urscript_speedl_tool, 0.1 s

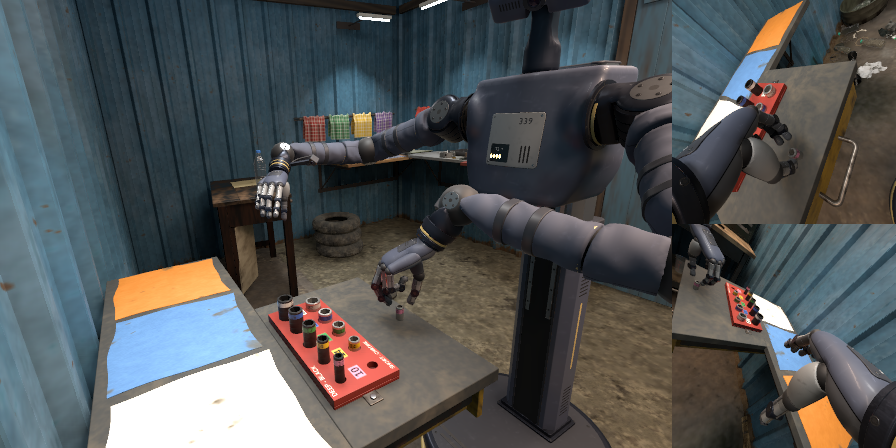R -171 255 948, -3 94 -34, -8 -34 -94, 96, tips 15 -12 123, 21 106 124, 4 106 125, -13 107 122, -28 104 102. L 109 358 642, -1 100 0, 99 1 -17, 28, tips 15 -25 125, 24 -69 126, 6 -68 125, -10 -40 66, -22 -39 60. Base. Camera 1207, -2 29 96, 100 5 0

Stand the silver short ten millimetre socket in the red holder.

speedl(in_tool([0.000, 0.000, 0.000, 0.00, 0.00, 0.00]), a=5) # right
rq_move(0) # right
set_thumb([0.000, 0.000, 0.000]) # right
set_index([0.000, 0.000, 0.000]) # right
set_middle([0.000, 0.000, 0.000]) # right
set_ring([0.000, 0.000, 0.000]) # right
set_little([0.000, 0.000, 0.000]) # right
speedl(in_tool([0.003, -0.002, 0.046, 0.01, 0.00, 0.10]), a=5) # left
rq_move(179) # left
set_thumb([0.000, 0.000, 0.000]) # left
set_index([0.000, 0.000, 0.000]) # left
set_middle([0.000, 0.000, 0.000]) # left
set_ring([0.000, 0.000, 0.000]) # left
set_little([0.000, 0.000, 0.000]) # left
set_base([0.000, 0.000, 0.00])
